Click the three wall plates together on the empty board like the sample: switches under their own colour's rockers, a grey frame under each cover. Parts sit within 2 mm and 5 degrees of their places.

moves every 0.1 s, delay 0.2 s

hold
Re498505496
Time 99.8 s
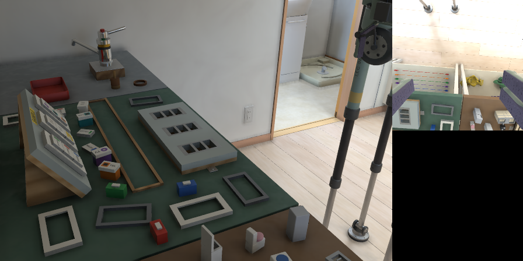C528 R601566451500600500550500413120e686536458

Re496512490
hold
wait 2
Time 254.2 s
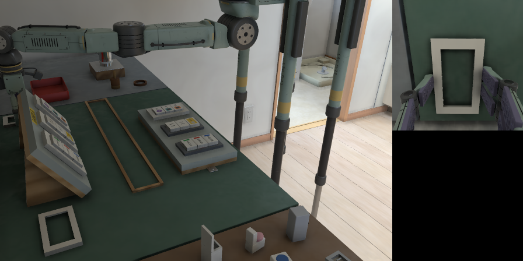C528 R358631524500600500542500409070e448572533

R507497501
R515493501e518493464
R527486500e527487452
R536482501e531486451
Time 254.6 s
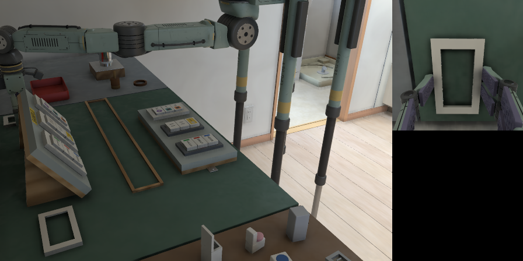C528 R359631525500600499542499409069e450571530

R546478500e537485451
R558472499e548482449
R564471498e549482455
R566474496e551485461
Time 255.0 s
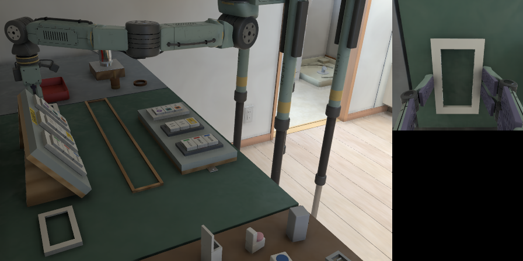C528 R374624525499600499542499409069e464565508

R565482494e551489467
R565489492e555492470
R564494490e556496474
R564497488e557500478
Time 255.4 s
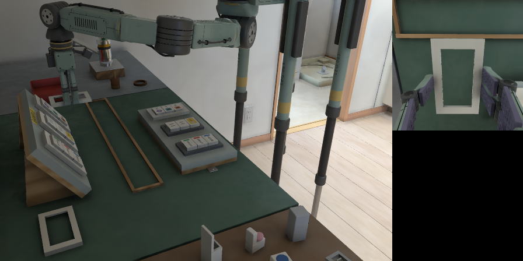C528 R402613523499600499542500409069e487559490

R563499486e559501482
R562500484e561500487
R561500482e564503491
R562501480e566506496
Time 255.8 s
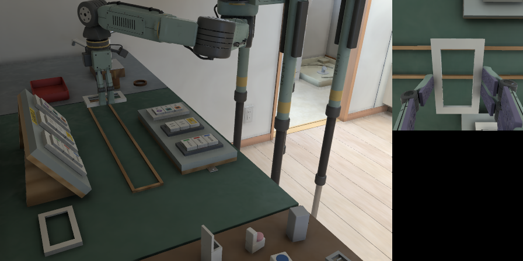C528 R430612518499600499542500409069e513558480

R561502478e568508501
R562505475e571510507
R558507474e568510513
R557509473
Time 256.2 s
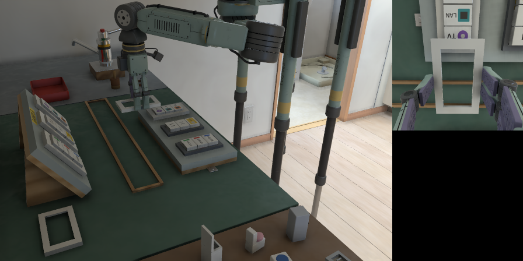C528 R457612510499600500542500409069e542560478

R548509477
R537508481
R523506487
R511504493
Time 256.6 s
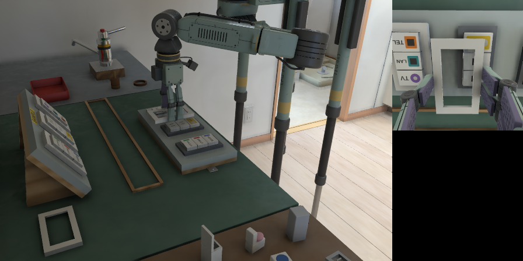C528 R481616499499600500543500409069e570566485

R503503498
hold
R500500500
hold
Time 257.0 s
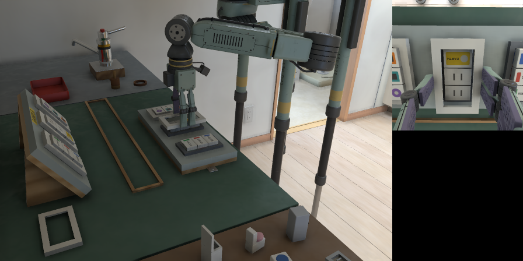C528 R488618495500600500542500409069e577569488

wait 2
R499501499
R499502499
R500504500
R500506500
R500507500
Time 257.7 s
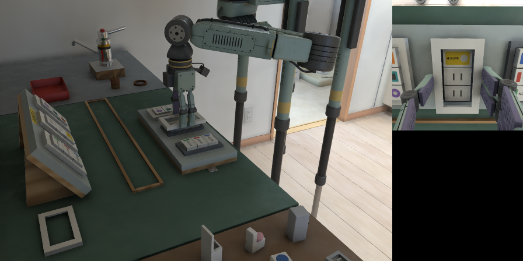C528 R487618495500600500542500409069e577569488

R500506500
R500503500
R500501500
hold
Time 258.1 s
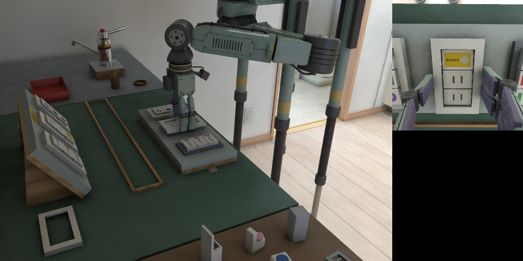C528 R487621495500600500542500409069e577571488

hold
R500502500
R500505500
R500508500
R500510500e501503500
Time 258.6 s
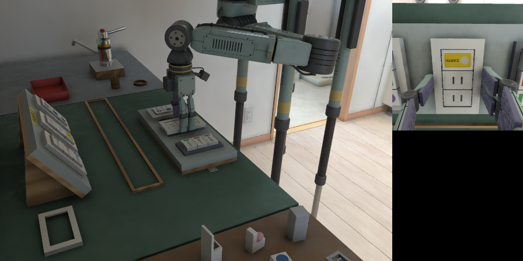C528 R487622495500600500542500409069e577571488

R500509500e501501501
R500511500
hold
hold
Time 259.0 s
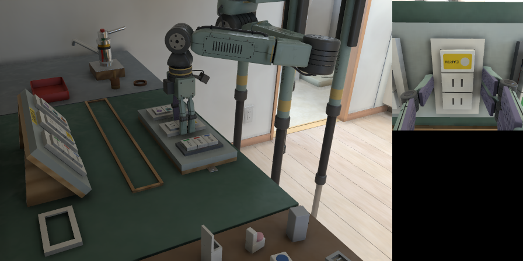C528 R487623495500600500542500409069e577571488

R500506500
R500500500
R500491500
R501483499
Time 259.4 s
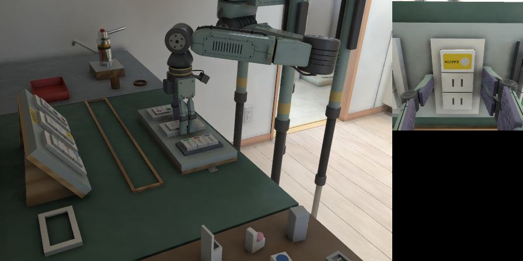C528 R487623495500600500542500409069e577571488

R503481494
R507486486
R513491473e511497507
R518494461e516497510
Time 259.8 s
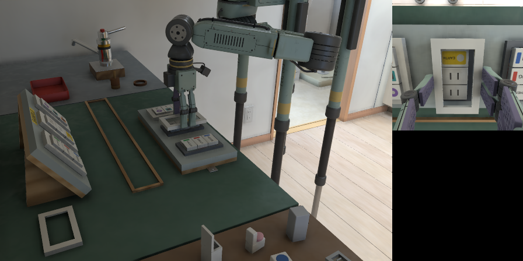C528 R488617493500600500542500409069e578569489

R521499456
R521503458
R515507469
R509509480
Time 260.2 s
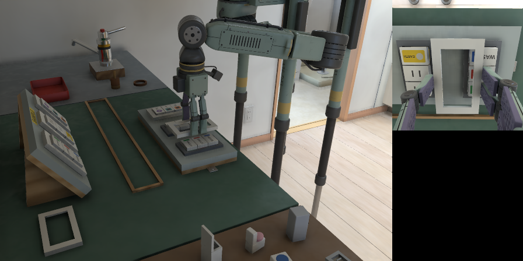C528 R496615476500600501542501409069e583569493

R504506492
hold
hold
hold
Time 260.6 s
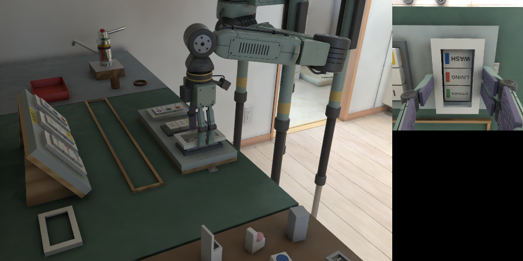C528 R500618469500600500542500409069e586572494

R499501500
R499503500
R500506500
R500508500
R500507500
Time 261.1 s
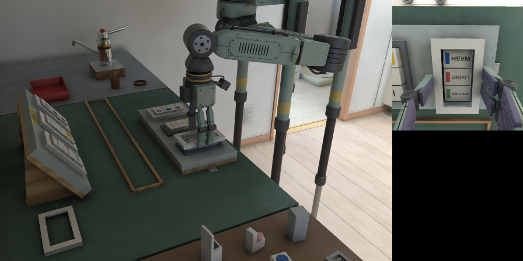C528 R500619469500600500542500409069e585572494

R500504500
R500502500
hold
hold
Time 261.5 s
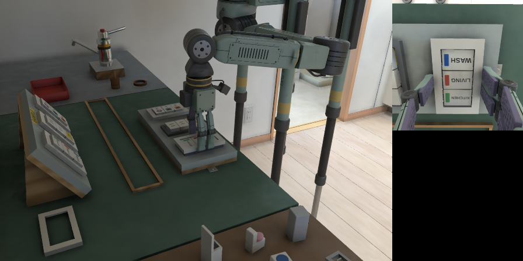C528 R500621469500600500542500409069e586573494

hold
R500502500e502497501
R500506500
R500510500
R500513500
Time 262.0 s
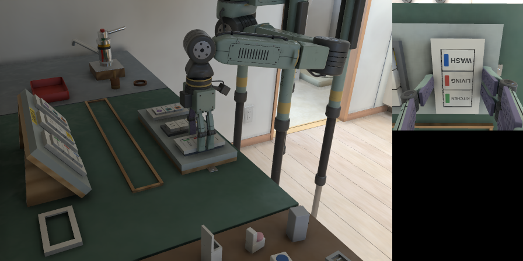C528 R500622469500600500542500409069e586573494

R500515500
R500517500
hold
R500516500
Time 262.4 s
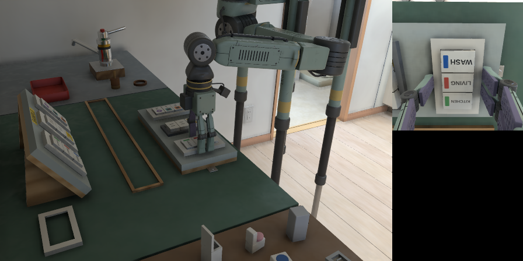C528 R500623469500600499542499409069e586574494

hold
hold
R500508500
R500502500501500500510
R500500500
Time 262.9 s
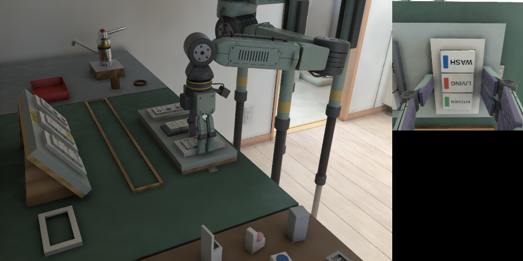C528 R500623469500600499542499409069e586574494

hold
R500499500501500500500
R499499500
R498494499
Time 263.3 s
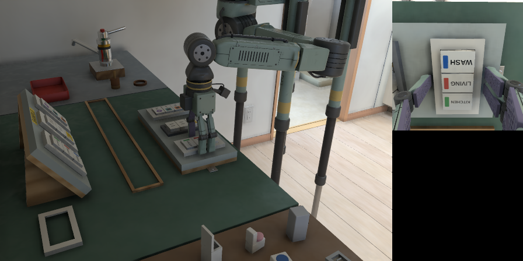C528 R500623469500600500542500409079e586574494

R498488499
R496477498e495484497
R494467497e493470497
R493462497e493461499
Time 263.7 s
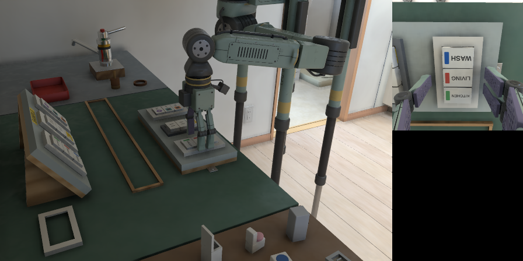C528 R499620469500600500542500409079e585573494

R493464497e491467499
R494472497
R497483498
R499494499
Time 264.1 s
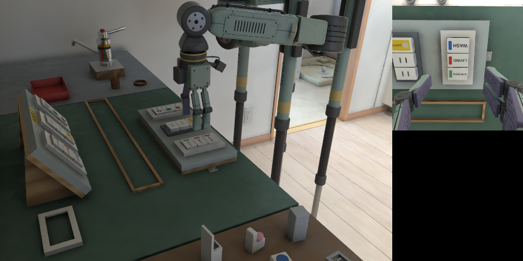C528 R496604467500600500542500409079e582559493

hold
hold
hold
hold
B500502500
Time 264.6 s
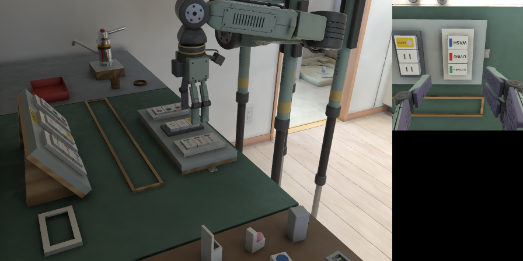C528 R495601467500600500542500409079e580557492

B500507500
R500500500 B500513500
B500519501
B500525501
B500531501
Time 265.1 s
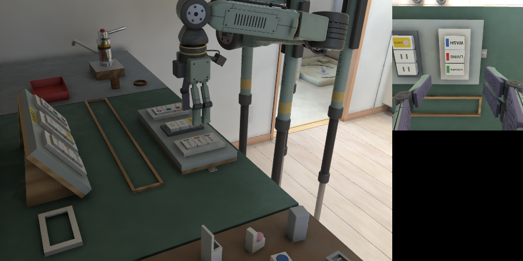C528 R497601464500600500542500409079e582557490

B500535501
B501537501
B501539501
B500540501
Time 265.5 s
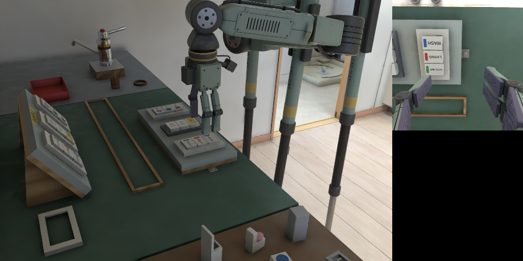C528 R502601452500600500543500410079e587557478

B500539501
B500537501
B501534500
B501530500
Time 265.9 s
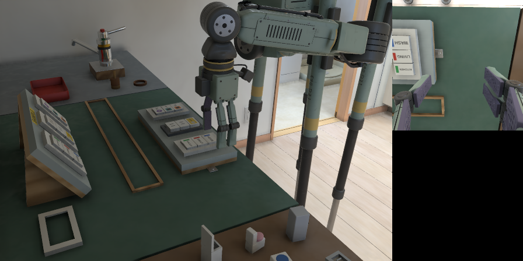C528 R510601436500600500543500410079e595557462

B500525501
B500519501
B500513500
B500507500
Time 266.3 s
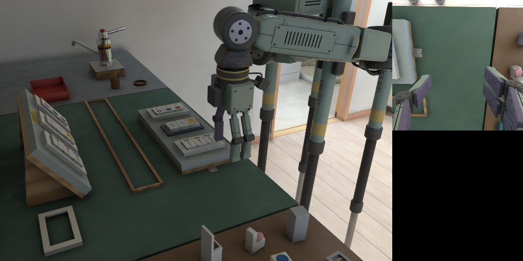C528 R516601424500600500543500410079e601557450

hold
hold
hold
hold
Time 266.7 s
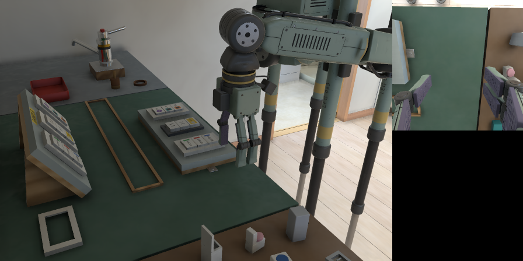C528 R518601420500600500543500410079e603557446

R499500500
R494501498500503500500
R486503496500507500500
R473507493500514500500
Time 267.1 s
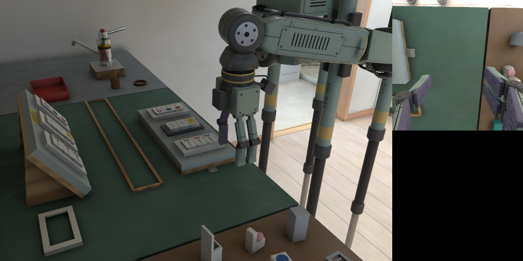C528 R517601420500600500543500410079e602557446

R461509489500520500500e465505480
R451512486500525500500e455505478
R445513485499528500503e449506479
R441513485499529500500e446507482
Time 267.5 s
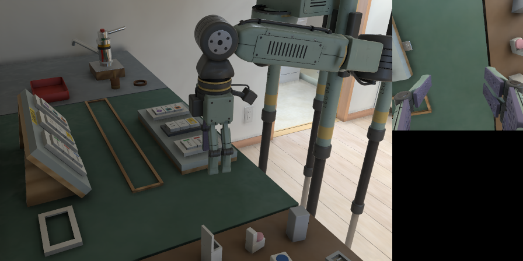C528 R504604416500600501520501402079e592559440

R441513484499529501500e444507486
R441514484499530501500e443507490
R442513484499530501500e442508494
R442513484499530501500e439508498
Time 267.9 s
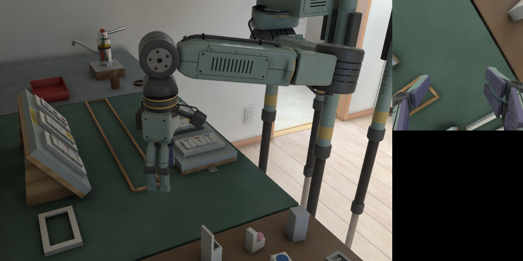C528 R478610410500600501476501403082e568561432

R441514483499530501500e436507503
R442514483499529501500e436506509
R443512484499529501500e436505516
R448511486498526501500e436504520
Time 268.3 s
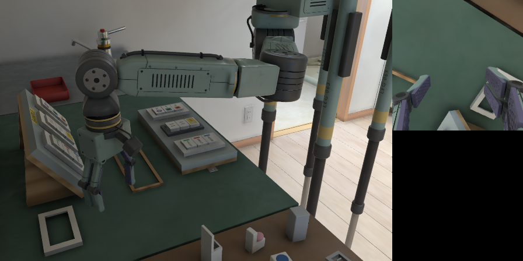C528 R453616403501600501436501423082e541565431

R455510488498522501500
R469507491498516501500
R481504494499510501500
R492501496499505501500
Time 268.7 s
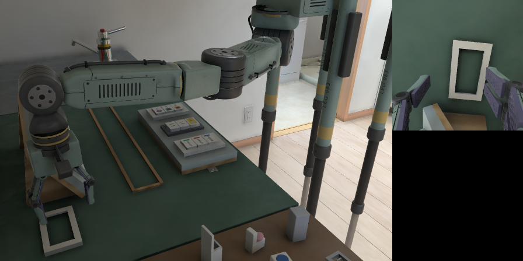C528 R431621398501600501412501452082e512567441

R498500498
hold
hold
R499504500
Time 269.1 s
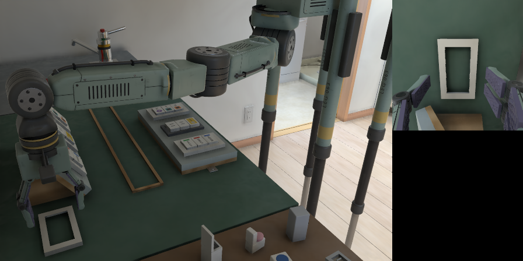C528 R428621396500600500409500458082e504567445

R499510500500499500500
R499517500
R500521500
R500517500
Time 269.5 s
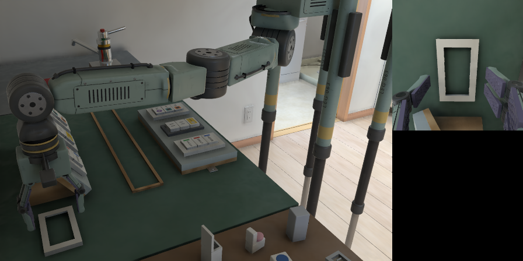C528 R428624396500600500410500457082e504569445

R500512499500500500475
R500506499
R500503500
hold
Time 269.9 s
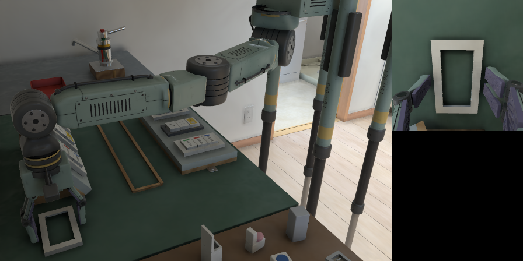C528 R428631396500600500410500457079e504572445

hold
R512496491500503500500
R525491485500506500500
R534484494500511500500e544490477
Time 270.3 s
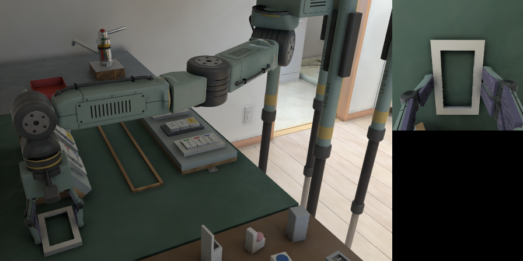C528 R428631396500600500409500458069e504573445

R538479510500515500500e556487474
R539475525500517500500e558488478
R537473538501520500500e558488485
R536474548501522499500e552487491
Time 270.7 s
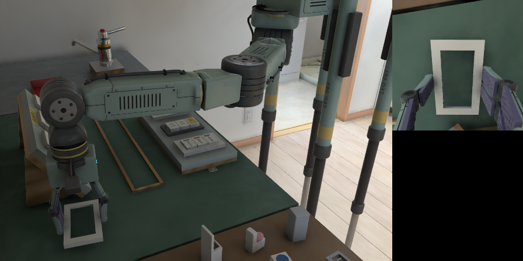C528 R443624396500600499403499475069e522569436

R538477556501525499500
R538483560502526498500
R535491563502527498500e536500499
R533496566502527499500e532499501
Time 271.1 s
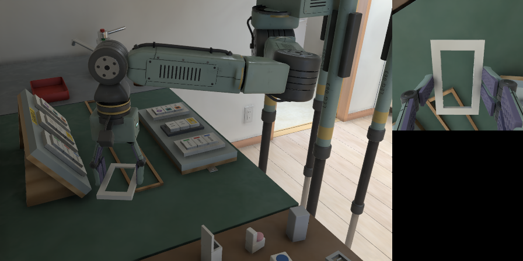C528 R460613418499600498400499510069e547565431

R530499566502526499500e525503501
R527500567501526499500e514504501
R524500569501527499500e508502500
R523501571501527499500e497502500
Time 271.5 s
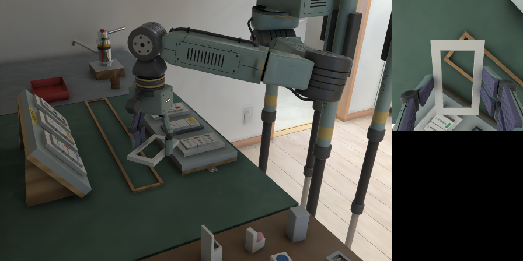C528 R474612446499600499412500548069e562565431

R520503572501527499500e486502499
R516506571501526499500e478502497
R512508560502521499500e473503498
R508509548502517499500e472502499
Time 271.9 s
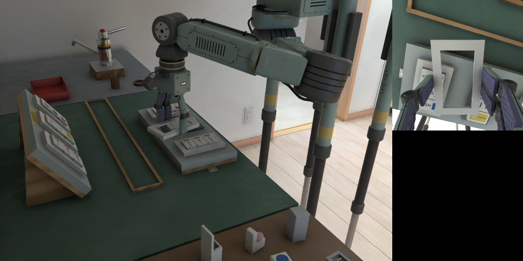C528 R484613477500600498438501579069e561565431

R504509531501511500500e480504499
R502508516501505500500e489504500
R500506506
R499503501
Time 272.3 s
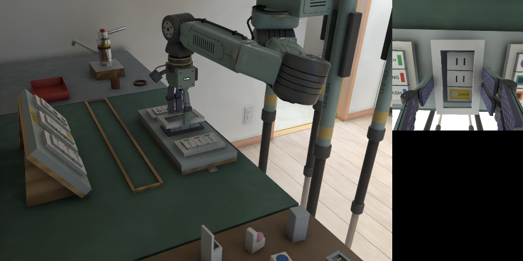C528 R487617494500600499457501590069e551566431

hold
R500501500
hold
hold
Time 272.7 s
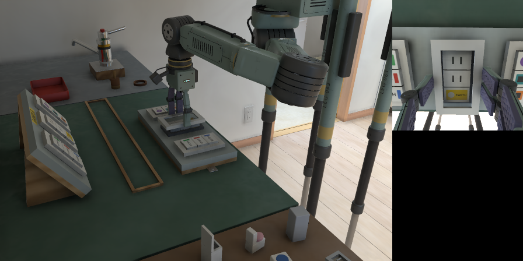C528 R487618495500600500457500590069e550567430

R501500500500501500500
hold
R501502500
R501503500
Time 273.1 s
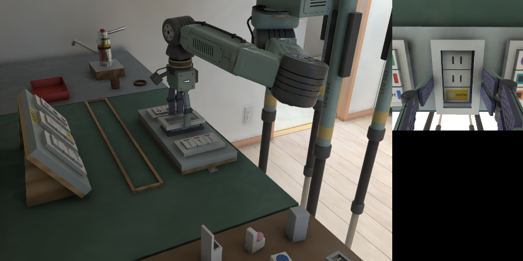C528 R488618495500600500458500591069e550567430

R500505500
R500507500
R500506500
R500504500
